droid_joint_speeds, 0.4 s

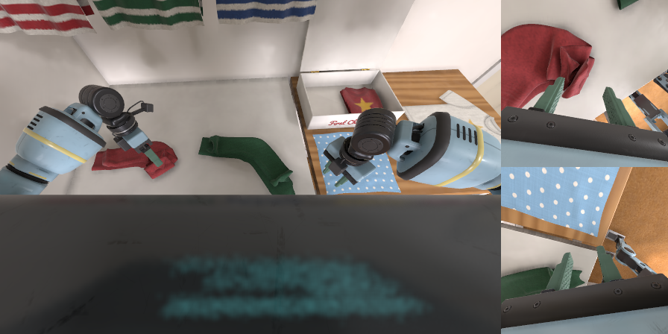R joints 72 55 -74 121 65 -88 121, 379 -243 214, 0 0 -100, -84 -54 -1, 40. L joints 55 45 -40 90 70 -99 -14, 457 315 194, -17 -19 -97, -66 -71 26, 64. Torso joints 469. Base. Head 0 62. Camera 136 0 728, 47 0 -88, 0 -100 0

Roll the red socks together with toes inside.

[0.00, 0.00, 0.00, 0.00, 0.00, 0.00, 0.00, 0.64, -0.09, 0.08, -0.14, 0.53, -0.49, 0.07, 0.41, 0.42, 0.000, 0.000, 0.000, 0.000, 0.00, 0.00]
